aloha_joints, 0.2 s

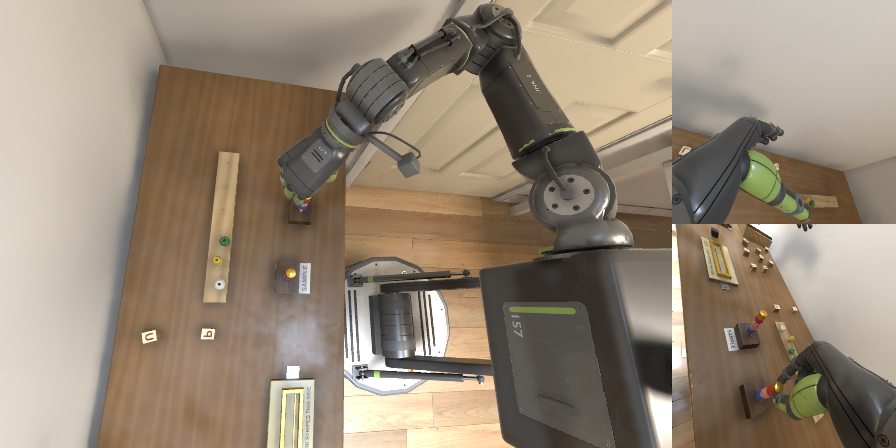R joints 37 79 -29 124 87 -64 -1, 405 -284 107, 1 0 -100, 77 64 0, 4, tips 13 33 125, 17 59 126, 7 45 70, -9 41 62, -22 41 56. L joints 52 25 -14 92 70 -74 68, 591 108 259, -1 -95 -30, -97 -7 24, 96, tips 15 12 123, 21 -106 124, 4 -106 125, -13 -107 122, -28 -104 102. Torso joints 355. Camera 480 -100 662, -22 -22 -95, -98 5 21
[0.902, 0.445, -0.241, 1.604, 1.230, -1.292, 1.184, 1.00, 0.015, 0.012, 0.123, 0.021, -0.106, 0.124, 0.004, -0.106, 0.125, -0.013, -0.107, 0.122, -0.028, -0.104, 0.102, 0.640, 1.373, -0.513, 2.158, 1.512, -1.120, -0.012, 0.04, 0.013, 0.033, 0.125, 0.017, 0.059, 0.126, 0.007, 0.045, 0.070, -0.009, 0.041, 0.062, -0.022, 0.041, 0.056, 0.355]

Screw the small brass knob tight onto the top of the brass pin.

[0.902, 0.445, -0.241, 1.605, 1.230, -1.292, 1.184, 1.00, 0.015, 0.012, 0.123, 0.021, -0.106, 0.124, 0.004, -0.106, 0.125, -0.013, -0.107, 0.122, -0.028, -0.104, 0.102, 0.640, 1.374, -0.513, 2.158, 1.512, -1.121, -0.012, 0.01, 0.016, 0.033, 0.125, 0.016, 0.059, 0.126, 0.007, 0.045, 0.070, -0.009, 0.041, 0.063, -0.022, 0.041, 0.056, 0.355]
